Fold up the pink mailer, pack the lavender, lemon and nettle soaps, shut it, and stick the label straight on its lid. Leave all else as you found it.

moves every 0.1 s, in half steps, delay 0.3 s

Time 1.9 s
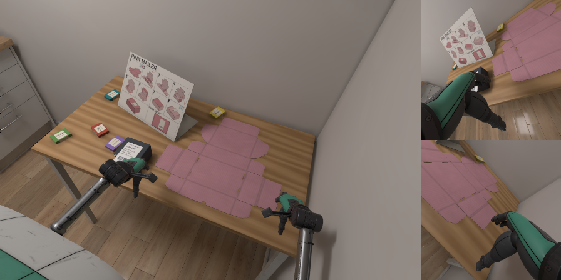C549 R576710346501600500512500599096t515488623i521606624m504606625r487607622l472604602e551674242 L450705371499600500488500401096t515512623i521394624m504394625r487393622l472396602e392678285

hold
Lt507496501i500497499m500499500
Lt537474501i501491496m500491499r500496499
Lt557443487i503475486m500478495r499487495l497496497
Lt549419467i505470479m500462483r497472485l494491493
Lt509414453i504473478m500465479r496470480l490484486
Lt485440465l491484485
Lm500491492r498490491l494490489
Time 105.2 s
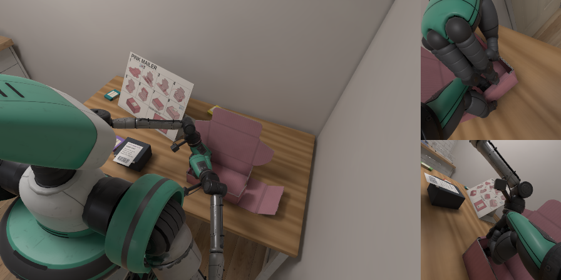C549 R497718398481587546467450580000t521544580i517553626m506543574r490540566l478538560e516695274 L499736411480597512418477552008t514466623i523443624m506444624r489455557l478458551e413664400

R506546502i501490497 Lt503490497
hold
Lt503492498
Ri502487496 Lt503494498i500501500m500499500
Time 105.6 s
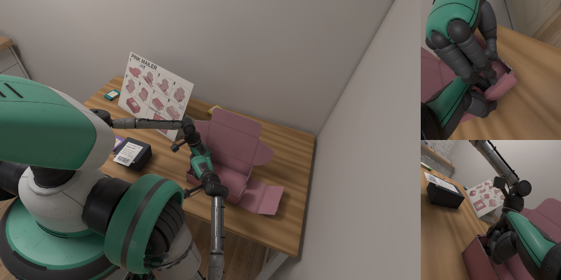C549 R497718398481586547467449580000t521544580i517555626m506543574r490540566l478538560e515695274 L499736411480597513418477552007t513466623i523443624m506445624r489456557l478458551e412664400

Ri502486496 Lt503495499i500500501
Ri502485495 Lt503496499m500498500r500502500
Ri502484495 Li500499500l501501501
Ri503484494 Lt501497499i500500499r501502501
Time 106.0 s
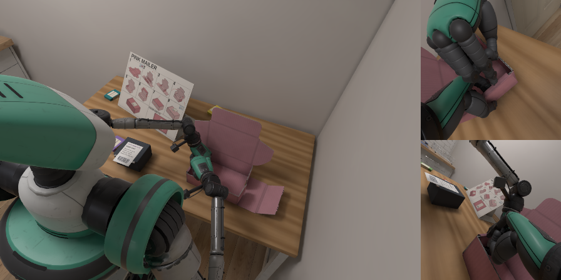C549 R497718398481586547467449579000t521544580i516555626m506543574r490540566l478538560e515695274 L499736411480597512418477552008t514467623i523443625m506444624r489456557l478458551e412664400

Ri503483494 Lt501498500l501501502
Ri503482493 Lm500500501r501502501
Ri503481493 Lr500501501l500500502
Ri504480492 Lt501496499m500501500r500501501
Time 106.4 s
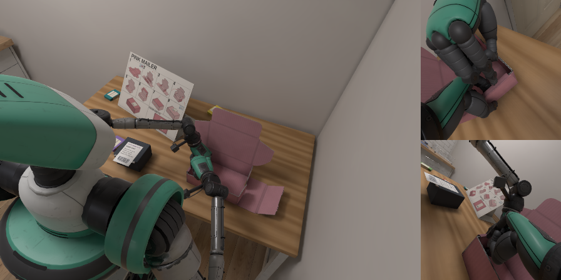C549 R497718398481586547467449579000t521544580i516554626m506543574r490540566l478538560e515695274 L499735411481597512418477552010t514468623i523443625m506443624r490457558l478459552e413664400

Ri503479492 Li500501500r500501502
Ri504479491
Ri504478491
R504542500i504477490 Lt501495499i500501500m500501500
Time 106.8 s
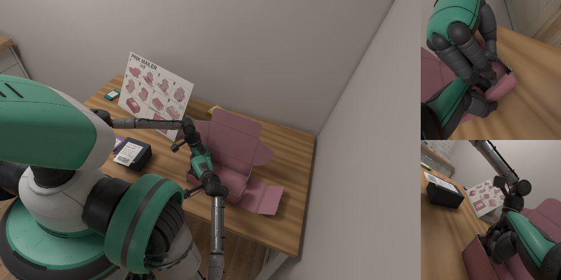C549 R497718398481586547467449579000t521544580i516553626m506543574r490540566l478538560e515695274 L499735411481597512418477552010t514468624i523443624m506443624r490457559l478459554e412664400

R506520500i505476490 Lt502489497i499504499m500504499
R506496500 Lt502482494i499507497m499507497r500501499l501500499
R509472490492504498500i505476489 Lt502482494i499507497r500500498l500499498
R509448474496508498500i502492496 Lt502482494i499507498m500505498
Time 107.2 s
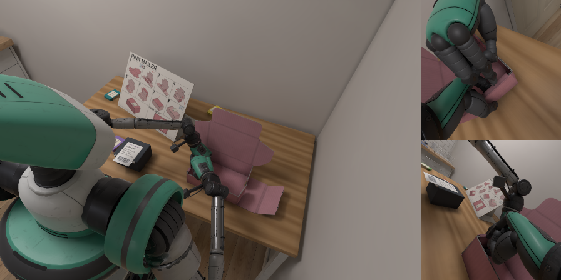C549 R497718398481586547467450580000t521544580i516553626m506543574r490540566l478538560e515695274 L499735411481597512418477552009t514467624i523444625m506444624r490458560l478459554e412664400

R519444445496512498500i499503501 Lr500499498l500499498
R534450422494514496500i499507503e484462425 L496502500t501482494m500504498r500500498
R558466423486504491500i499506503e511452441 L488502499500504500500r500500498
R578480438477492487500i499507503e546448470 L478502501500508500500r500500498
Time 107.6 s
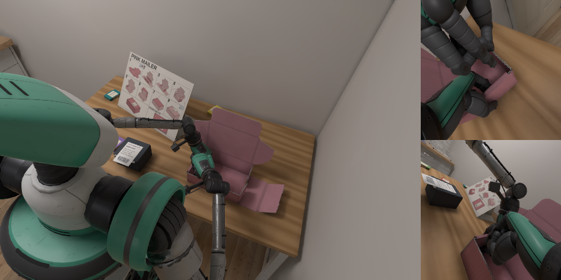C549 R499711394484589544470454583000t521543581i519537620m506543574r490540566l478538560e515692269 L499736412481597512417477552005t515466624i523445624m506447623r490457558l478458552e412664401

R587488455473482482500 L474502505500508500500
R590492461471478482500i499503501 L474502505498510500500
R588494463471476482500 L472502504498510500500
R588492463473476482500 L472502502500510500500
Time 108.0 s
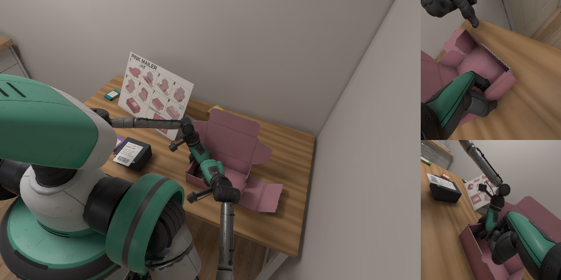C549 R513704379491594533467466588000t521544580i518546624m506543574r490540566l478538560e521682260 L496736411481597513419477555005t515466624i523444625m506447623r490457557l478458551e408664402

R586492463473476482500 L472502502500510500500
R586494463471476482500 L474504503500508500500
R588496463471476482500 L484508501500506500500
R588496463471478482500 L494514502
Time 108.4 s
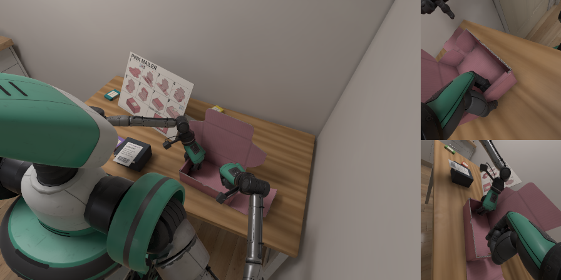C549 R532703370500599513449489585000t521544580i517548624m506543574r490540566l478538560e533672264 L491736412482597514424477560005t515466624i523444625m506447623r490456556l478458551e404665404

R586496463471478482500 Lt500482494i498508497
R584496465473478482500
R572496470477482487500
R555498477481486489500
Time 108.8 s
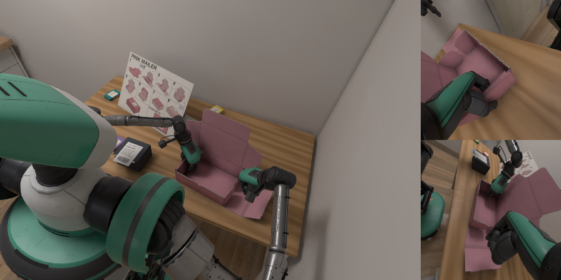C549 R551702360512599493436513575000t521544580i517548624m506543574r490540566l478538560e543662269 L488736412483597515426478563005t516466624i523444625m506447623r490457556l478458551e402665404

R531500490488492493500
R510500499
hold
hold
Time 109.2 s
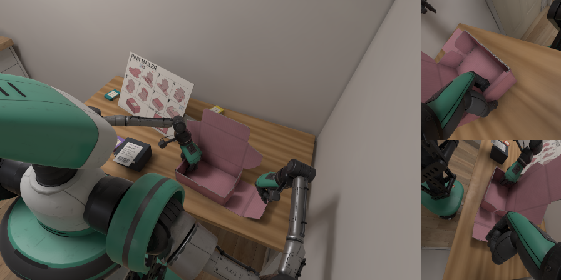C549 R565701354522595480429530564000t521544580i517548624m506543574r490540566l478538560e547654273 L488736412483597514426478563005t515466624i523445625m506447623r490457556l478458551e402665404

hold
Lt499482493m500503499
R498500502
hold
R498500502
Re502492500
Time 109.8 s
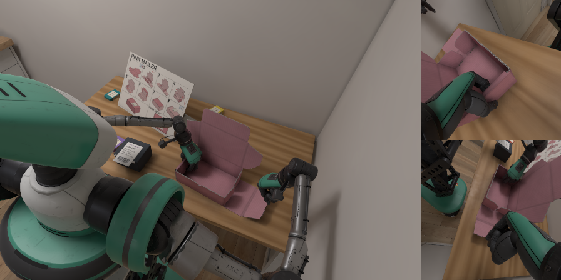C549 R566701354523595479429531563000t521544580i517548624m506543574r490540566l478538560e547654273 L488736412483597514426478563005t515466624i523445625m506447623r490457556l478458551e402665404

hold
Ri500501500
Rt506505504i499508502m500500504
Rt519519508i499543503m499508528r500498513l500500505
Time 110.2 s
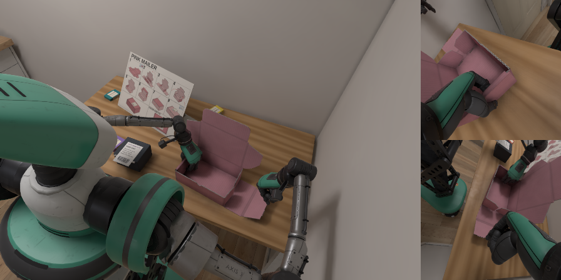C549 R565701354523595479429531563000t521544580i517548624m506543574r490540566l478538560e547653273 L488736412483597514426478563005t515466624i523445625m506447623r490457556l478458551e402665404

Rt529533506i502572491m498548550r497521545l497505524
Rt529542497i508578473m498593532r493572549l488537543
Rt517541485i509552470m500594500r493603514l486575526
Rt507528483i508524480m501557480r496581484l486574501
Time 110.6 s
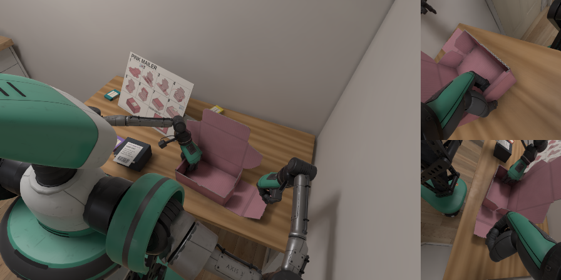C549 R565701354523595479429531563000t534555588i516575629m505546594r490538575l477538564e547653273 L488736412483597514426478563005t515466624i523445625m506447623r490457556l478458551e402665404

Rt500514489l490543484
Rt495506496i502503497m500509491 Lt498482494
R506500500500498498500t496501501r500503497l499504495
R542502492496496494500t499500501l499504495
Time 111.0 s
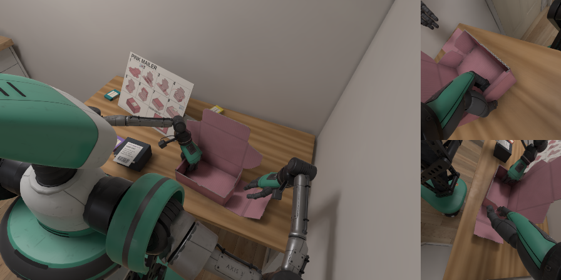C549 R565701354523595479429531563028t560601575i526642599m504646609r483640603l462614595e547653273 L488736412483597514426478563005t515466624i523445625m506447623r490457556l478458551e402665404

R583508483491494489500t500499501
R605514478487492485500t499500500
R605520476487492483500
R585544477485494481500
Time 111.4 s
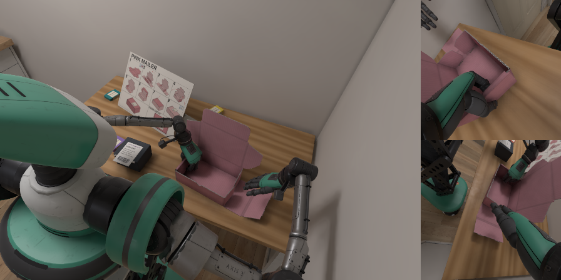C549 R571701352526594478429534561030t557604574i527644597m504653602r483645597l460622586e549651275 L488736412483597514426478563005t515466624i523445625m506447623r490457556l478458551e402665404

R561574477485498481500
R533584486
R508576496e510454535
R494562504502500500500e506472532 Le500498500
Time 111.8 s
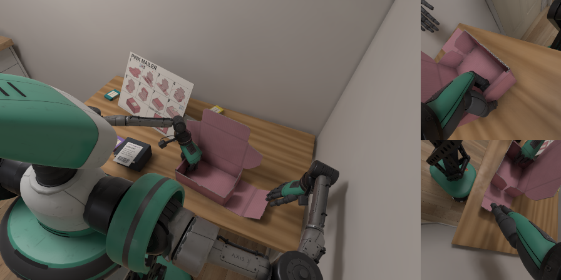C549 R591708346538587470431549553029t555604574i527644597m504653602r483645597l460623585e553639281 L488736412483597514426478563005t515466624i523445625m506447623r490457556l478458551e402665404

R490548507504500504500e507488522
R483524511507498510500e502498508 Lt498482493m500502499
R473504515511500515500e499510490
R469488518513500515500
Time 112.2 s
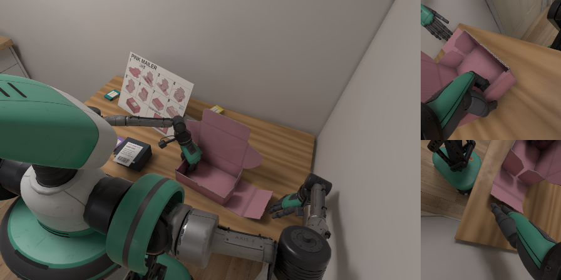C549 R593723345540586468432552553029t555604574i527644597m504653602r483645597l460623585e554632288 L488736412483597514426478563005t515466624i523445625m506447623r490457556l478458551e402664405

R471480518513500515500
R471484518513500517500
R469490520513500517500
R467500520513500517500
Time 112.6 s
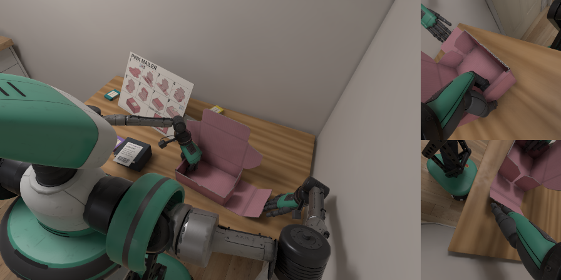C549 R588723349532591475428541556029t555604574i527644597m504653602r483645597l460623585e554635285 L488736412483597514426478563005t515466623i523445625m506447623r490457556l478458551e402664405

R467506520513498519500m501501499
R467510520511498519500m501502498
R467510522511498517500m501503497
R467512522511498515500m501504496
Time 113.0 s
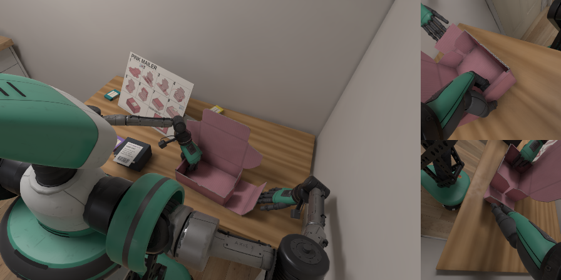C549 R580722353520597485423525559029t555604574i527644597m504652604r483645597l460623585e554636284 L488736412483597514426478563005t514466623i523445625m506447623r490457556l478458551e402664405

R469510520511498515500m501504495
R479486515504498506500
R492460508496498496500m501502498
R504438500493500488500m501502498
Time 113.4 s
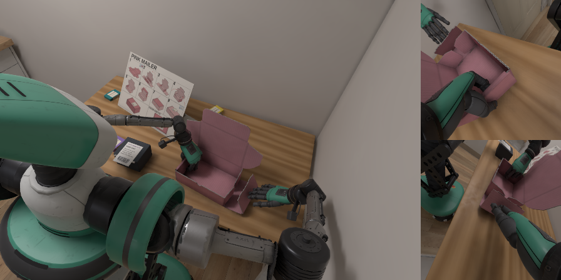C549 R573724358509599493420511559029t555604574i527644597m504653603r483645597l460623585e554634287 L488736412483597514426478563005t514466623i523445624m506447623r490457556l478458551e402664405

R514430493487500483500
R537434480481502477500
R558442469478502471500m499498502
R570454464476502469500 Lt497482493i500507497m499502500
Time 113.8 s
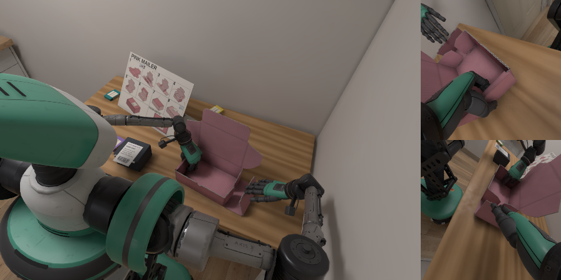C549 R572715358512599491421515559031t555604574i527644597m505656600r483645597l460623585e552641280 L488736412483597514426478563005t514466623i523445624m506447623r490457556l478458551e402664405

R570464462476502471500
R547480475483502481500
R521492491
R504500500498500498500
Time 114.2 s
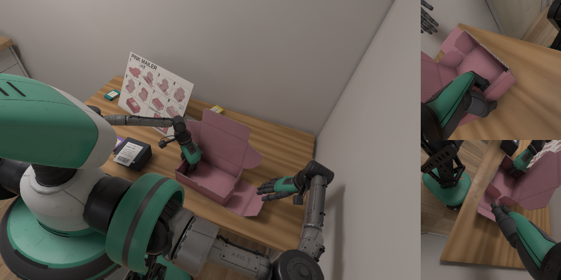C549 R585703351532592476427540556030t555604574i527644597m504654602r483645597l460623585e552642279 L488736412483597514426478563005t514466623i523445624m506447623r490457556l478458551e402664405

hold
hold
R512534493498500498500
R521568487496500496500
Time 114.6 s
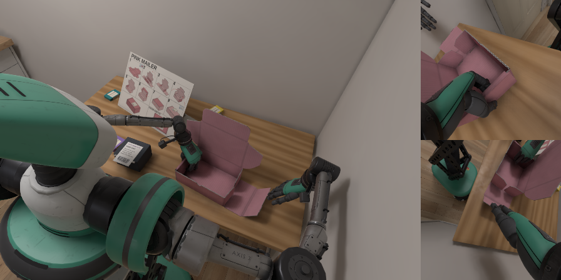C549 R589701348537588471430547554030t555604574i527644597m504654602r483645597l460623585e552641279 L488736412483597514426478563005t514466623i524445624m506447623r490457556l478458551e402664405

R513586491498500498500
R494588504504500504500
R475584513509500511500e508468534
R465574520513502517500e510476537
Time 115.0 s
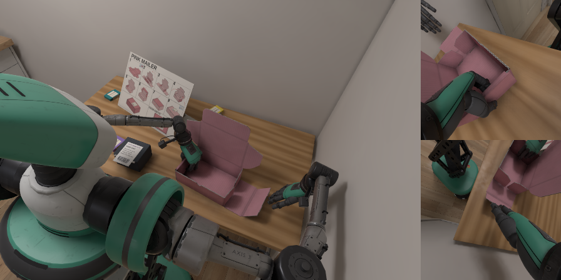C549 R591710346538587470431549553030t555604574i527644597m504654602r483645597l460623585e553639281 L488736412483597515426478563005t514466623i524445624m506447624r490457556l478458551e402664405

R461562522515500517500
R463548522513500515500
R471526518e505488524
R479512515
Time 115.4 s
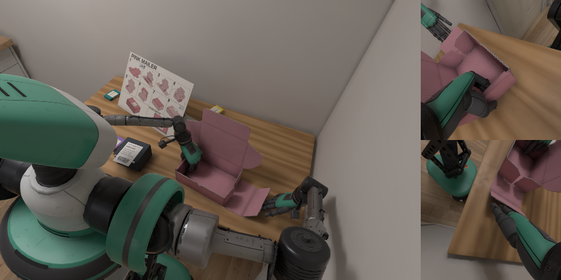C549 R586728349531592475428539557030t555604574i527644597m504654602r483645597l460623585e555633289 L488736412483597515425478563005t514466623i524445624m506447624r490457556l478458551e402665405

R483504513
R483502509502498502500
R485484509504498506500
R487468511507498510500m501501499
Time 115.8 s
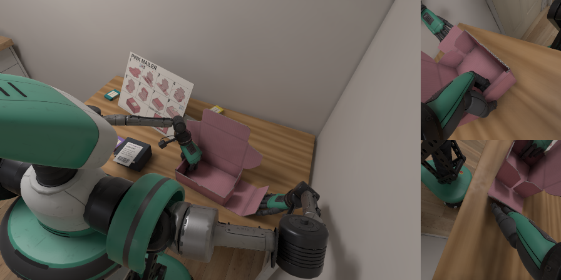C549 R580733353526594479426533558030t555604574i527644597m504654602r483645597l460623585e555631293 L488736412483597515426478563005t514466623i524445624m506447624r490457556l478458551e402664405

R481464515509498515500m501503497
R473470521511498515500
R465478524511498515500i500502497m501506493
R463486526511498515500m501505493
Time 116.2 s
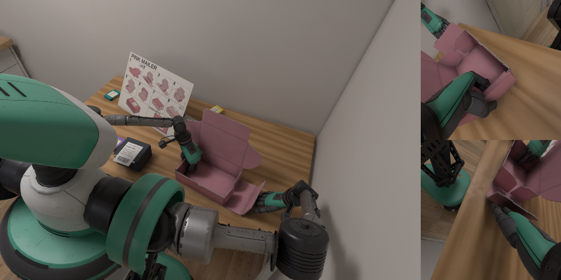C549 R577729354521596484424527559027t555604574i527642599m504649607r483645597l460623585e555633288 L488736412483597515426477563005t514466623i524445624m506447624r490457556l478458551e402664405

R461496526509498515500i499503497m501506492
R463506524507498512500i499501499
R475508517i499499502m500503497
Ri499496505m500501499
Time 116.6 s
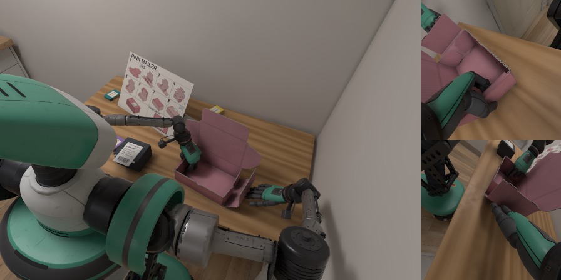C549 R570725359510599493420512559029t555604574i528645595m505652604r483645597l460623585e554634287 L488736412483597515425477563005t514467623i524446624m506448623r490457556l478458551e402664405

hold
R502506500498500498500i498493509m499500500
Ri499494508
Ri499493508m499500501
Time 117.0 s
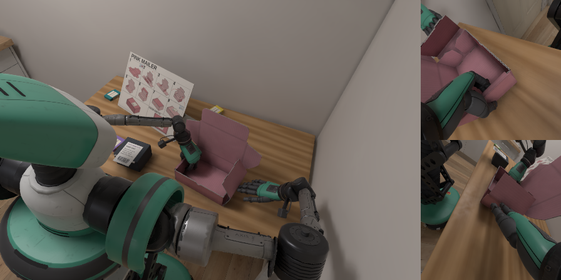C549 R565725362504600497419505559033t555604574i528649589m505655600r483645597l460623585e554634288 L488736413483597515425477563005t514467623i524446624m506448623r490457556l478458551e402664405

Ri499493509
Rt501500500i500497504m500499500
Rt510493504i500493509m500498502r500498502
Rt523469519i499485517m501491508r500479515l500493507
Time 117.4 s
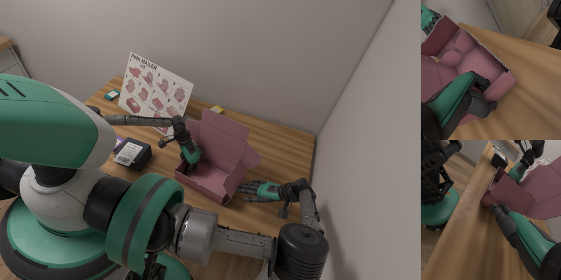C549 R565725362503600498419504559032t555604574i527648591m504653602r483645597l460623585e554634288 L488736412483597515425477563005t514467623i524446624m506448623r490457556l478458551e402664405

Rt514439537i497468528m502476517r503428519l506457520
Rt481416545i497465529m502466519r507403484l516424501
Rt443415530m501471512r507426455l517431471
Rt445443512r504470452l505461460
